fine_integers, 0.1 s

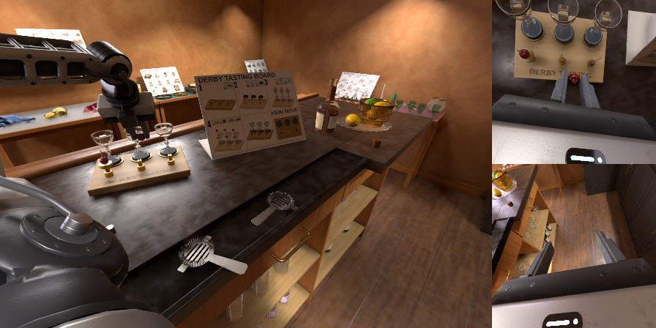R 530 -232 247, 84 12 -53, 14 -99 0, 76. L 257 665 159, 22 44 -87, 89 -45 0, 22. Base. Head 48 30. Camera 101 67 382, 58 64 -50, 74 -67 0
52984,-23224,24678,-26845,-1836,-14883,7642,25698,66457,15883,-23866,-14749,-6312,2183,0,0,0,8366,5227

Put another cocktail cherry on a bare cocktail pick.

52994,-23225,24673,-26850,-1834,-14882,7642,24607,69475,15077,-22827,-15790,-6128,2100,2,1,0,8335,5231
